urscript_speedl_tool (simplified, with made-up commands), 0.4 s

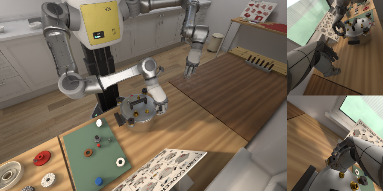R 93 546 449, 1 100 2, 51 1 -86, 25, tips 15 29 134, 26 71 136, 7 70 135, -11 45 62. L 268 471 655, 0 100 0, 30 0 96, 32, tips 15 -27 135, 26 -74 136, 7 -75 136, -11 -43 71. Base. Camera 703, 1 71 71, 100 -2 0

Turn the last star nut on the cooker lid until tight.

right: speedl(in_tool([0.000, 0.000, 0.000, -0.01, 0.00, 0.28]), a=5)
right: rq_move(188)
right: set_thumb([-0.004, -0.049, 0.012])
right: set_index([0.004, 0.029, 0.008])
right: set_middle([0.000, 0.026, 0.009])
right: set_ring([0.000, 0.000, 0.005])
left: speedl(in_tool([-0.001, 0.000, 0.000, 0.00, 0.00, 0.00]), a=5)
left: rq_move(177)
left: set_thumb([0.000, 0.000, 0.000])
left: set_index([0.000, 0.000, 0.000])
left: set_middle([0.000, 0.000, 0.000])
left: set_ring([0.000, 0.000, 0.000])
set_base([0.000, 0.000, 0.000])
